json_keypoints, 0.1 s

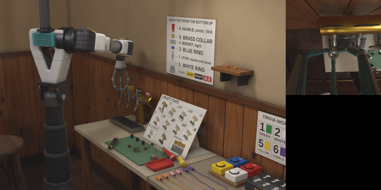R 707 -26 243, 0 0 -100, -89 -45 0, 33, tips 0 -23 199, 21 12 199, -19 11 200. Base. Camera -1595 -1310 882, 87 42 -25, 43 -90 0
{"arm": {"points": [706.9, -26.6, 362.9, 730.5, -14.4, 242.9, 682.9, -38.3, 242.9], "thumb": [0.0, -23.2, 198.7], "index": [20.9, 11.8, 199.3], "middle": [-18.9, 11.2, 199.6]}, "base": [0.0, 0.0, 0.000]}

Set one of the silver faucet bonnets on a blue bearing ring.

{"arm": {"points": [707.2, -27.1, 361.4, 726.0, -25.1, 241.4, 688.0, -28.2, 241.5], "thumb": [0.0, -11.2, 195.7], "index": [3.0, 2.8, 193.3], "middle": [-2.9, 1.2, 193.6]}, "base": [-0.1, 0.1, 0.000]}
